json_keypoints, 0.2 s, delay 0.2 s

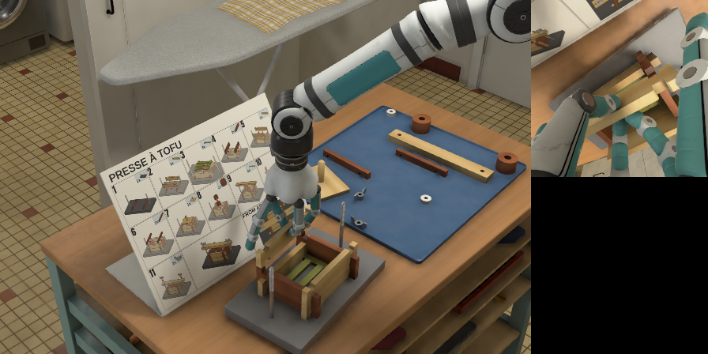R 636 355 133, 0 0 -100, -100 6 0, 8, tips 0 -12 146, 99 -32 141, 7 10 145, -7 10 146, -89 -29 146. Base. Camera 15 1333 1086, 46 -67 -59, -82 -57 -1
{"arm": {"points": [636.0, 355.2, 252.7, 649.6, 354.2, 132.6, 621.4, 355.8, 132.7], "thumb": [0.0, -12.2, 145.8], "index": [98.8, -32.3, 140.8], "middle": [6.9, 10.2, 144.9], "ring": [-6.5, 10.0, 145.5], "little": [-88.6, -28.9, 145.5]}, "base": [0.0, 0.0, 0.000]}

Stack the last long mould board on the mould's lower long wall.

{"arm": {"points": [635.1, 354.6, 240.3, 645.2, 354.3, 120.3, 625.2, 355.5, 120.3], "thumb": [0.0, 4.9, 134.8], "index": [99.8, -32.7, 140.0], "middle": [1.9, -1.8, 137.9], "ring": [-0.5, -5.0, 136.5], "little": [-88.5, -28.9, 145.6]}}
